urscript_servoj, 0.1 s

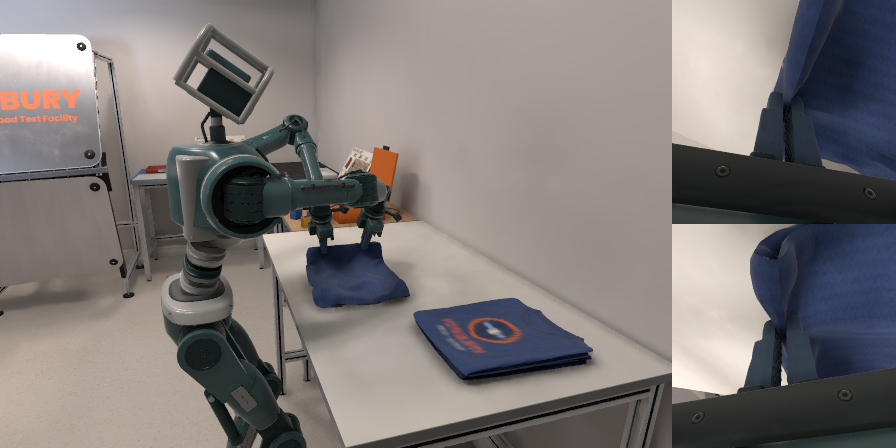R joints 87 -9 -106 48 -64 64 57, 508 142 92, -10 33 -94, -11 -94 -32, 7. L joints 112 21 -132 123 -97 70 92, 364 159 92, 15 31 -94, -7 -94 -32, 4. Torso joints 421. Base. Camera -105 -1127 581, 36 89 -28, 93 -37 -1
servoj([1.5219, -0.1612, -1.8572, 0.8427, -1.1234, 1.1162, 0.9873]) # right
rq_move(239) # right
servoj([1.9612, 0.3721, -2.3067, 2.1477, -1.6906, 1.2248, 1.6063]) # left
rq_move(245) # left
set_torso([0.421])
set_base([0.000, 0.000, 0.0000])

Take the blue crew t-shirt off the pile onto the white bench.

servoj([1.4639, -0.2097, -1.8499, 0.7591, -1.1264, 1.0708, 0.9442]) # right
rq_move(245) # right
servoj([1.8811, 0.4150, -2.3076, 2.1362, -1.7771, 1.2843, 1.6034]) # left
rq_move(255) # left
